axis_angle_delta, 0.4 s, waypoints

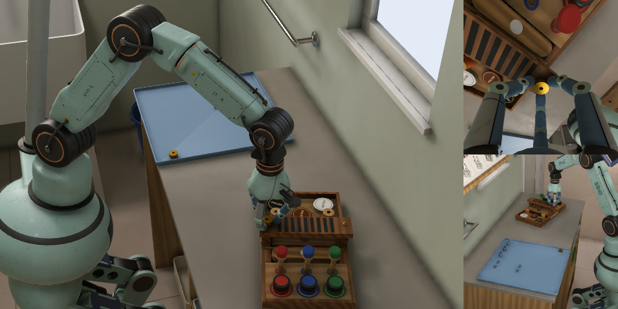R 368 -336 104, 0 0 -100, -98 20 1, 26, tips 0 -21 147, 18 11 146, -18 10 146. Base. Camera -55 -1416 1189, 24 75 -61, 95 -30 0

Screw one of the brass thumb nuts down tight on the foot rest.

position: -0.1 -0.1 0.1; rotation: 0.00 -0.01 1.00 49.2; gripper: 2.8; thumb: 0.0 -0.2 0.0; index: 0.2 0.0 0.0; middle: -0.1 0.1 0.0
base: -0.1 0.0 0.0
